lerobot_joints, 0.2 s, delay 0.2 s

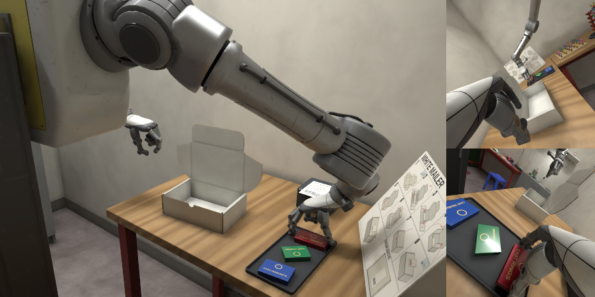R joints 28 53 -46 74 102 -61 -87, 537 -385 24, 0 0 -100, 2 100 0, 102, tips 9 -8 132, 25 109 135, 6 110 135, -11 44 71. L joints 48 70 -80 119 115 -16 -58, 487 168 184, 7 -33 -94, -18 92 -34, 12, tips 16 -31 122, 18 -70 124, 7 -47 80, -11 -43 71. Torso joints 914. Base. Camera -362 -635 618, 80 49 -34, 52 -85 1
{"right_j1.pos": 27.7, "right_j2.pos": 52.8, "right_j3.pos": -46.3, "right_j4.pos": 74.1, "right_j5.pos": 102.0, "right_j6.pos": -61.0, "right_j7.pos": -86.5, "right_grip.pos": 98, "right_thumb_x.pos": 9.1, "right_thumb_y.pos": -8.2, "right_thumb_z.pos": 132.4, "right_index_x.pos": 25.1, "right_index_y.pos": 109.2, "right_index_z.pos": 135.4, "right_middle_x.pos": 6.5, "right_middle_y.pos": 109.9, "right_middle_z.pos": 135.3, "right_ring_x.pos": -10.8, "right_ring_y.pos": 43.5, "right_ring_z.pos": 71.2, "left_j1.pos": 48.2, "left_j2.pos": 69.6, "left_j3.pos": -79.6, "left_j4.pos": 118.7, "left_j5.pos": 114.6, "left_j6.pos": -15.6, "left_j7.pos": -57.6, "left_grip.pos": 11, "left_thumb_x.pos": 16.4, "left_thumb_y.pos": -30.5, "left_thumb_z.pos": 122.3, "left_index_x.pos": 17.8, "left_index_y.pos": -70.4, "left_index_z.pos": 123.9, "left_middle_x.pos": 6.7, "left_middle_y.pos": -46.7, "left_middle_z.pos": 80.3, "left_ring_x.pos": -11.0, "left_ring_y.pos": -43.5, "left_ring_z.pos": 71.0, "t1.pos": 914.4, "forward.pos": 0.0, "left.pos": 0.0, "turn_left.pos": 0.0}

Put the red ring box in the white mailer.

{"right_j1.pos": 27.7, "right_j2.pos": 52.8, "right_j3.pos": -46.3, "right_j4.pos": 74.1, "right_j5.pos": 102.1, "right_j6.pos": -61.0, "right_j7.pos": -86.6, "right_grip.pos": 87, "right_thumb_x.pos": 9.0, "right_thumb_y.pos": -6.0, "right_thumb_z.pos": 133.1, "right_index_x.pos": 26.0, "right_index_y.pos": 99.5, "right_index_z.pos": 135.4, "right_middle_x.pos": 6.5, "right_middle_y.pos": 101.2, "right_middle_z.pos": 135.3, "right_ring_x.pos": -10.8, "right_ring_y.pos": 43.4, "right_ring_z.pos": 70.8, "left_j1.pos": 48.2, "left_j2.pos": 69.6, "left_j3.pos": -79.6, "left_j4.pos": 118.7, "left_j5.pos": 114.6, "left_j6.pos": -15.6, "left_j7.pos": -57.6, "left_grip.pos": 11, "left_thumb_x.pos": 16.7, "left_thumb_y.pos": -30.3, "left_thumb_z.pos": 122.3, "left_index_x.pos": 17.5, "left_index_y.pos": -70.3, "left_index_z.pos": 123.9, "left_middle_x.pos": 6.6, "left_middle_y.pos": -46.7, "left_middle_z.pos": 80.2, "left_ring_x.pos": -11.0, "left_ring_y.pos": -43.5, "left_ring_z.pos": 71.2, "t1.pos": 914.4, "forward.pos": 0.0, "left.pos": 0.0, "turn_left.pos": 0.0}
